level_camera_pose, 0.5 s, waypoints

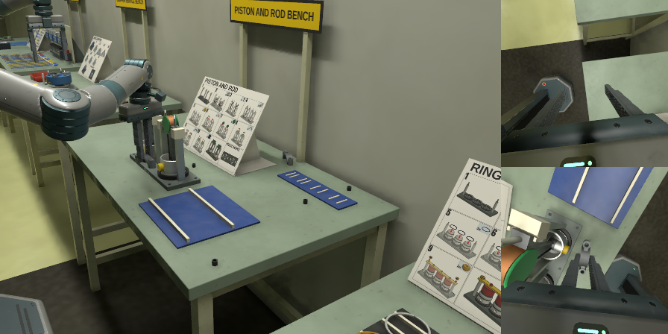R -328 488 1289, 0 100 0, -63 0 -77, 22. L -806 275 1801, 0 100 0, 82 0 58, 100. Base. Camera 604, 0 38 92, 100 -1 0
R418622572500600500437500423022 L298569700500600500582500558100 B500500500

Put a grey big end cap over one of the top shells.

R434577588500600500417500444000
